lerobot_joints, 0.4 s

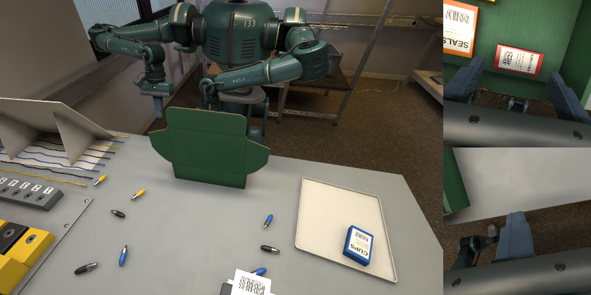R joints 81 67 -86 138 72 -85 69, 354 -227 141, 24 2 -97, 4 -100 -1, 0. L joints 95 8 -111 107 74 -71 105, 392 -27 72, 25 -1 -97, 4 -100 2, 79. Torso joints 448. Base. Camera 949 158 581, -72 -17 -68, -23 97 0
{"right_j1.pos": 81.4, "right_j2.pos": 67.4, "right_j3.pos": -85.8, "right_j4.pos": 138.4, "right_j5.pos": 72.0, "right_j6.pos": -84.5, "right_j7.pos": 69.3, "right_grip.pos": 0, "left_j1.pos": 94.7, "left_j2.pos": 8.5, "left_j3.pos": -111.1, "left_j4.pos": 106.9, "left_j5.pos": 73.5, "left_j6.pos": -71.0, "left_j7.pos": 105.4, "left_grip.pos": 72, "t1.pos": 448.1, "forward.pos": 0.0, "left.pos": 0.0, "turn_left.pos": 0.0}

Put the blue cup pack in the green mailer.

{"right_j1.pos": 81.4, "right_j2.pos": 67.4, "right_j3.pos": -85.8, "right_j4.pos": 138.4, "right_j5.pos": 71.9, "right_j6.pos": -84.6, "right_j7.pos": 69.3, "right_grip.pos": 0, "left_j1.pos": 102.8, "left_j2.pos": 24.0, "left_j3.pos": -109.3, "left_j4.pos": 119.9, "left_j5.pos": 77.4, "left_j6.pos": -72.2, "left_j7.pos": 97.2, "left_grip.pos": 75, "t1.pos": 448.0, "forward.pos": -0.2, "left.pos": 0.0, "turn_left.pos": 0.0}
